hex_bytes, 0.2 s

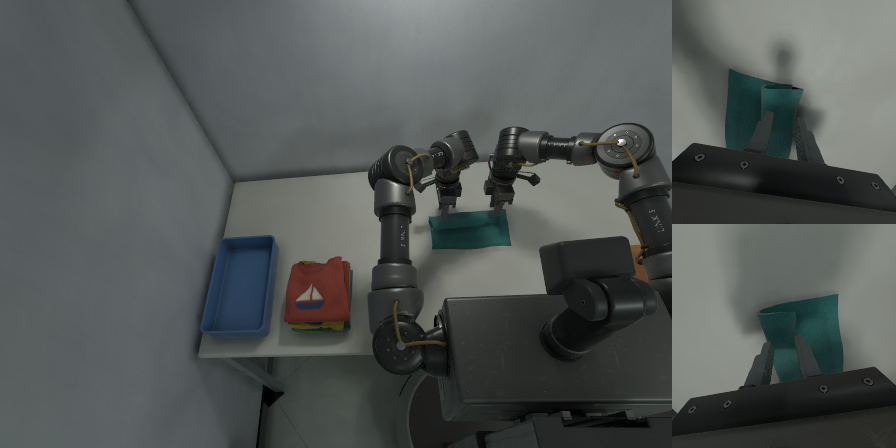R 369 1015 689, 0 99 -14, -3 -14 -99, 30. L 207 1015 694, -1 99 -14, 4 14 99, 30. Base. Camera 1074, -12 83 55, 99 14 0

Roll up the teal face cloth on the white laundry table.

7F58D581B8727F87FFAB780A72C8277937EB804ABB800800800
